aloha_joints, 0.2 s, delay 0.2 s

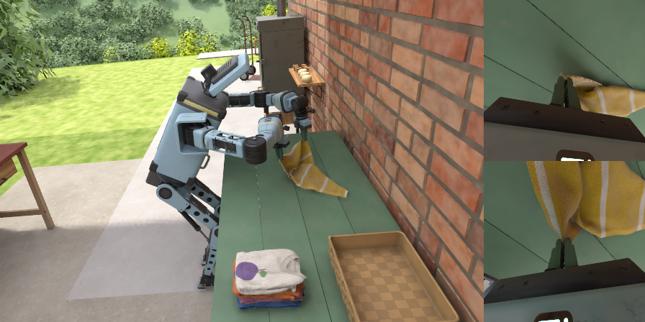R joints 117 42 -86 118 -97 92 17, 462 -166 894, 10 -1 -99, 85 -52 9, 4. L joints 116 8 -79 66 77 -94 -100, 617 26 909, 11 -1 -99, 38 -92 5, 4. Torso joints 367. Base. Camera 332 -1804 1717, -4 89 -45, 100 0 -9
[2.023, 0.139, -1.387, 1.158, 1.344, -1.634, -1.750, 0.04, 2.039, 0.741, -1.495, 2.068, -1.691, 1.606, 0.296, 0.04, 0.367, 0.000, 0.000, 0.000]

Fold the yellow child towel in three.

[2.073, 0.225, -1.343, 1.318, 1.319, -1.683, -1.457, 0.01, 2.143, 0.728, -1.457, 2.047, -1.661, 1.642, 0.190, 0.00, 0.368, 0.000, 0.000, 0.000]
